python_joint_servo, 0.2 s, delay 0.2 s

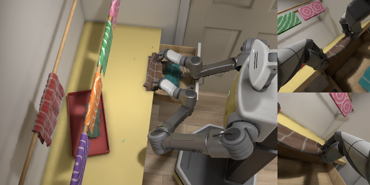R joints -14 33 -25 112 -50 -42 82, 519 -344 770, 60 -14 -79, 77 -19 61, 10, tips 16 35 135, 26 60 137, 7 62 136, -11 62 131. L joints 55 9 -109 95 -27 -89 114, 496 -172 772, 58 -19 -79, -75 25 -62, 4, tips 16 -39 135, 26 -58 137, 6 -60 136, -12 -55 132. Torso joints 700. Base. Camera 344 764 2441, 13 -46 -88, -96 -27 0
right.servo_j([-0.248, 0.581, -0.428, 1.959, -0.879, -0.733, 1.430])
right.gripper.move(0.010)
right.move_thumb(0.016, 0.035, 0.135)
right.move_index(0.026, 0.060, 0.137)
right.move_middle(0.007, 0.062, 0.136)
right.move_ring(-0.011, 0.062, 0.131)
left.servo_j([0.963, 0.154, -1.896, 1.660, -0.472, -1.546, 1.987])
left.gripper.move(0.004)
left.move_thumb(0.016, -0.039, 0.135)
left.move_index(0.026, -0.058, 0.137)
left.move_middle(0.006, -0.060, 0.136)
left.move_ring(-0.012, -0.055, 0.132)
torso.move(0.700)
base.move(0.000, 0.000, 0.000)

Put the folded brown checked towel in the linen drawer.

right.servo_j([-0.244, 0.584, -0.428, 1.958, -0.870, -0.735, 1.425])
right.gripper.move(0.000)
right.move_thumb(0.017, 0.044, 0.135)
right.move_index(0.024, 0.056, 0.136)
right.move_middle(0.007, 0.053, 0.136)
right.move_ring(-0.011, 0.055, 0.131)
left.servo_j([0.967, 0.155, -1.895, 1.659, -0.465, -1.542, 1.988])
left.gripper.move(0.000)
left.move_thumb(0.018, -0.047, 0.134)
left.move_index(0.024, -0.051, 0.135)
left.move_middle(0.006, -0.052, 0.135)
left.move_ring(-0.012, -0.052, 0.131)
